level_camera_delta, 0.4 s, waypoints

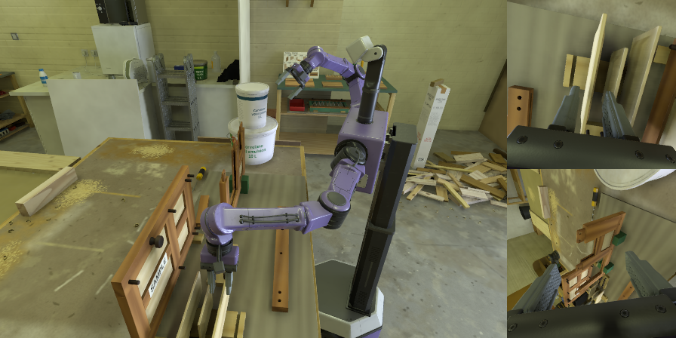R 150 407 1427, -69 67 -27, 63 74 23, 94. L -90 702 544, -2 98 -20, -99 0 10, 35. Base. Camera 866, 0 51 86, 100 0 0

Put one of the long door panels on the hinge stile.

R500500500500500500501 L498583483500500500500
